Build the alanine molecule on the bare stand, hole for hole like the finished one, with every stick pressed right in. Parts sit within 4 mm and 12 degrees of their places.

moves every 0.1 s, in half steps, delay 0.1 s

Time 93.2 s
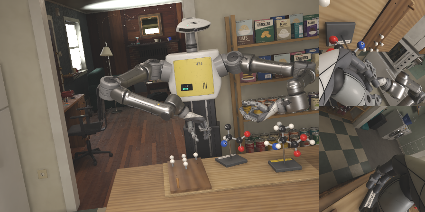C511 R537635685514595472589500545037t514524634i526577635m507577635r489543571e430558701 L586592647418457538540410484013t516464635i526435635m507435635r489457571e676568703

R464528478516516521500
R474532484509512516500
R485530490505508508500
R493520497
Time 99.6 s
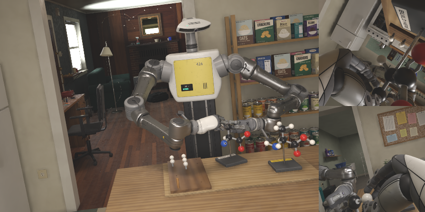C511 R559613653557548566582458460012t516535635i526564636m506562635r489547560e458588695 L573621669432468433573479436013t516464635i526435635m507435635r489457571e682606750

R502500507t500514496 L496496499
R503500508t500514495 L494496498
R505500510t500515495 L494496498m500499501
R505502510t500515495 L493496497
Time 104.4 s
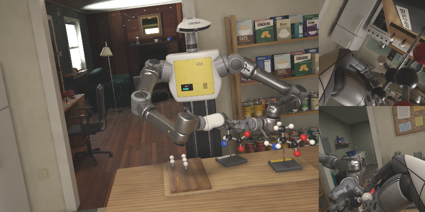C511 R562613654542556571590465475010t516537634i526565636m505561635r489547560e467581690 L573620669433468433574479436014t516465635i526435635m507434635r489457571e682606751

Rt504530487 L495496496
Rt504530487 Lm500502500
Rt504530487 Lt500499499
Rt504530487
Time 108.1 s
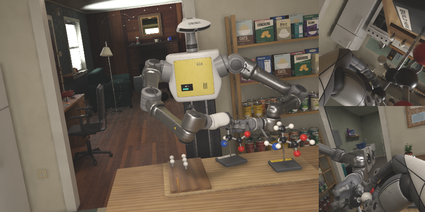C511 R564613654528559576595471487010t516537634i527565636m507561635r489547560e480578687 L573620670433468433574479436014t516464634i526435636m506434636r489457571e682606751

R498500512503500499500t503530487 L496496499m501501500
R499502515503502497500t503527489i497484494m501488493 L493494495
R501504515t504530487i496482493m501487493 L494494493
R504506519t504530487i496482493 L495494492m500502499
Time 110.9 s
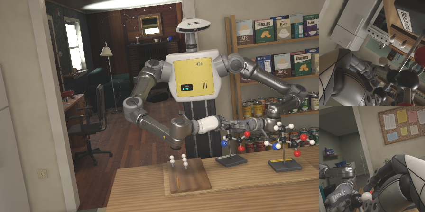C511 R560614657557549566582459460011t516537634i527565636m507561635r489547560e457589696 L574621671433468433574479436012t516464634i525435636m507435635r489457571e682606752

R504498501500494500500t502514496i497489497m500493497
R504498500498492499500t502514496 L499498504
R504498500497492501500t502517494i497488496m500493496
Rt502515495i497490496
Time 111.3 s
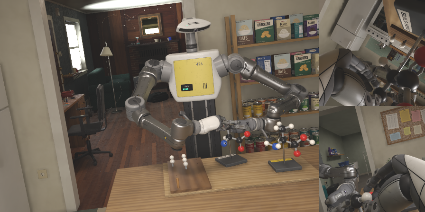C511 R561614656554549568583459463011t516536634i527565636m506561635r489547560e459589695 L574621671433468433574479436013t516464634i525435636m507435635r489457571e682606752

Rt502515495
Rt502516495
Rt503518494i497488496m500492496
Rt503518494
Rt502514496i498490497m500494497
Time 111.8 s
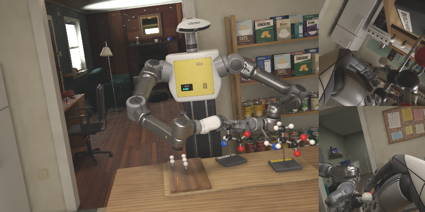C511 R561614656553549569584459465011t516536634i526565636m506561635r489547560e461588694 L574621671433468433574479436013t516464634i525435636m507435635r489457571e682606752

Rt501507499i499495499m500497499 L503500508498500499500
Rt500499500i501500500m501500500 L511500515496502500500
Ri500501500m500501500 L519494522492506499500
L524484522484510498500
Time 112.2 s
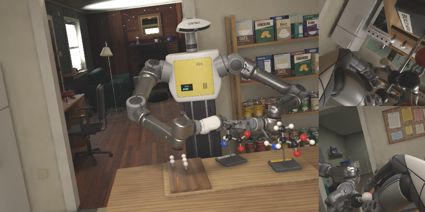C511 R561614656553549569584459465012t516536634i526566636m506561635r489547560e461588694 L575621672432467434573478436013t516464634i525435636m507435635r489457571e683606754

Rt500499500i499501500m500501500 L524474520476514495500
Rt500499500i499501500m500502500 L521466517470518495500
R494494498t499495500i499505499m500507500r500499501 L518462513467520496500e495506496
R487488489t499491500i499509499m500514500r500498505 L515458510467520496500e492512493
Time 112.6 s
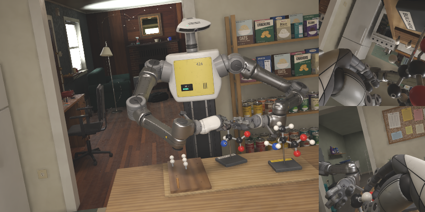C511 R561614656553549569584459465016t516534634i526568636m506563635r489547560e461588694 L580616677425460447566466433013t516464634i525435636m507435635r489457571e685603755

R476484484498498499500t498490500i500510499m501514500r500499506 L515458510467522496500
R466486483495496502500t499494500i500506500m501508500r500499506 L514456509467522496500
R455498494487492506500i500501500r500499506 L514456508469522497500
R448514512477486509500 L512458507468522499500
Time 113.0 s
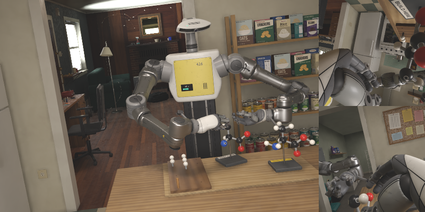C511 R557612653552551569585459466037t514524634i526578635m506577635r489545566e461585693 L584607679417453469554448434013t516464634i525435636m507435635r489457571e685602753

R444526528472482511500r500499503 L511458504468522499500
R444532534470480512500 L511458504468522499500
R447532538470480512500 L510460502468524499500
R451530539469480514500 L508464497470524499500
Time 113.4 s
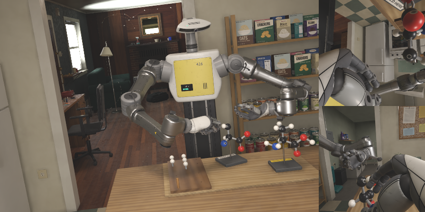C511 R545618656540566563591461484037t514524634i525577635m507577635r490544571e454581694 L587599681414450494543433440013t516464634i525435636m507435635r489457571e685599746

R453528538469478514500 L504466489470524499500
R455526539470478512500 L501468485470524499500
R459524540470480512500 L496474477472526500500
R462522539467480513500 L491482467472526500500
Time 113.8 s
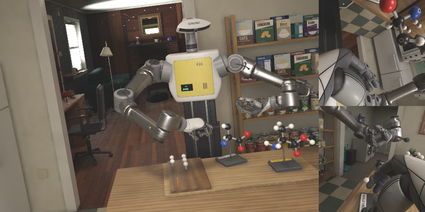C511 R535625663525583551595468506037t514524634i525577635m507577635r490544571e445576696 L588592680415452521533420450013t516464634i525435636m507435635r489457571e683598735

R462520537467480513500 L484494458472526500500
R463518535470480512500 L479508454472526500500e447500409
R463518535470480512500 L477520455475526499500
R464518533470480512500 L474528460475528499500
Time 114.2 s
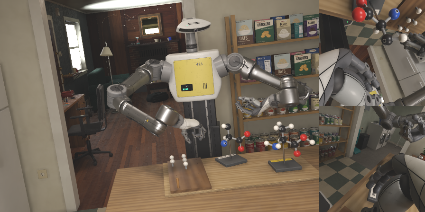C511 R527630670510594532595481526037t514524634i525577635m507577635r490544571e437570699 L586591672421459546524411461013t516464634i525435636m507435635r489457571e674598718

R466520534470480512500 L473534464475528499500e439498425
R466520532470480512500 L470540465475528499500e447478426
R465524530472480513500 L472544468475528499500e451466428
R468530526474482512500 L473546470475528499500e451462432
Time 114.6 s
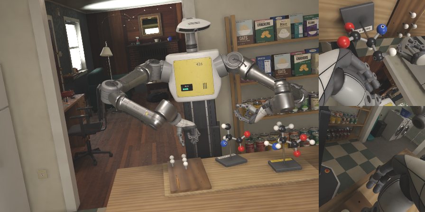C511 R519635676498599511591497542037t514524634i525577635m507577635r490544571e430563702 L582599664433469568517405474013t516464634i525435636m507435635r489457571e662597702

R475534520482488508500 L472546472475528497500e446464434
R485534511490492505500 L470548471476530495500e439464436
R492524505495496502500 L471546476480528497500e439468442
R496510505 L476542480482526497500e441472452
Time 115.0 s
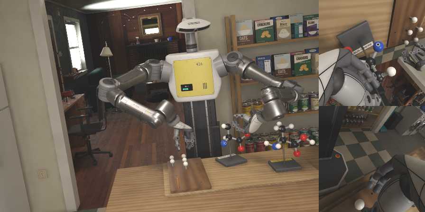C511 R514642679492600496586509550037t514524634i525577635m507577635r490544571e428562703 L577610658450483585512402487013t516464634i525435636m507435635r489457571e651589688

L480534486484520498500e452480464
L486524491488514498500e459484472
R501498503 L493512497493508497500e473492481
L497504501496504499500e485496490
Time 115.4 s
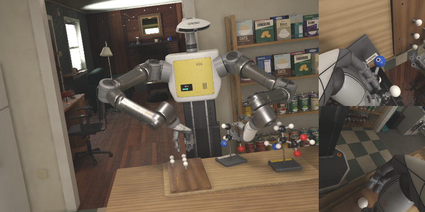C511 R513644679491599495586510551037t514524634i525577635m507577635r490544571e428562703 L573619654464492593509401495013t516464634i525435636m507435635r489457571e642584681

L499500504
L499498502
hold
R499508502t501504500i500497500m500497500
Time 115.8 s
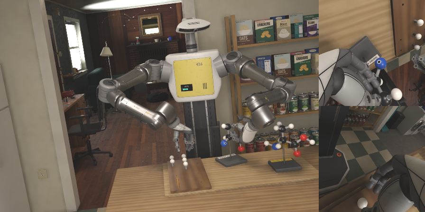C511 R513644679491600495586510551037t514524634i525577635m507577635r490544571e428562703 L573620654466494594509400497013t516464634i525435636m507435635r489457571e641584680

R498522499t501505500i500496500m500496500
R498530499t501505500i500496500m500496500
R498526499t501504500i500495500m500496500
R499518502t501504500i500496500m500496500
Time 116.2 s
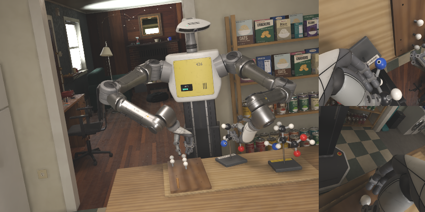C511 R513649678491600495586510551028t515529634i525573635m507573635r490544571e429565703 L573620653466494594509400497013t516464634i525435636m507435635r489457571e641584680

Rt501504500i500495500m500496500
R499500502i500495500m500496500
Rt501503500i500495500m500496500
Rt501504500i500495500m500496500
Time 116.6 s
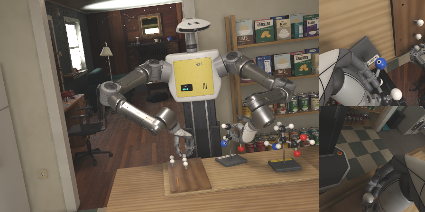C511 R513650678491600495586510551019t516533634i525567635m507568635r490544571e429567703 L573620654466494594509400497013t516464634i525435636m507435635r489457571e641584680

Rt500501500i500499500m500496500
Rt500499500m500496500
Rt500501500i500498500m500501500
Rt501508498i500496499m500499499
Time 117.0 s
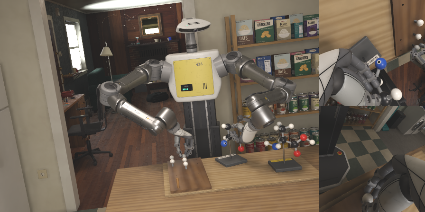C511 R513650678491600495586510551017t515532635i526566636m507564635r490544571e429567703 L573620654466494594509400497013t516464634i525435636m507435635r489457571e641584680

Rt501513496i499494498m500497498r500500497
Rt501510498m500497499
Rt501509497m500496498r500500497
R499494502t501509497i499493498r500500497
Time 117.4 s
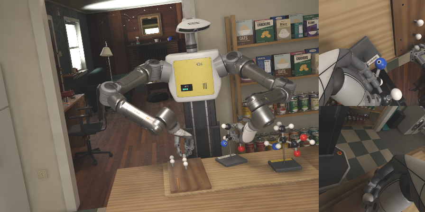C511 R513650678491600495586510551014t516535634i526565636m507565635r490544568e429567703 L573620654466494594509400497013t516464634i525435636m507435635r489457571e641584680

R499486502t501510497r500500497
R499478502t501511497r500500497
R501474503t501511497r500501497
R507466505496498500500t501511497m500496499r500501497
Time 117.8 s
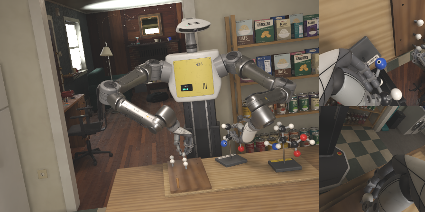C511 R513647678491599495586510550014t516535634i526565636m507564634r490544565e429565703 L573620654466494594509400497013t516464634i525435636m507435635r489457571e641584680

R515454506489494502500t501511497r500501497
R527452508480488503500t501511497i498493498
R536458512473484503500t501512497r500501498
R543464512469482503500t501512497m499495498
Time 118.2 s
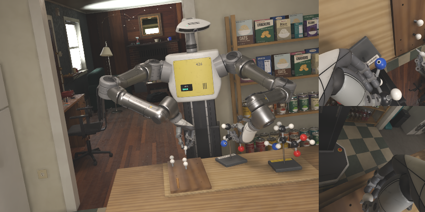C511 R517639679491598484582517554014t516535634i526565636m507564635r489545561e429558702 L573620654466494594509400497013t516464634i525435636m507435635r489457571e641584680

R543470512469480503500t501512497i499492497r499502499
R543474512469480503500t501512497
R542476514470482501500t501513496m500495498
R542474514468482500500t501514496
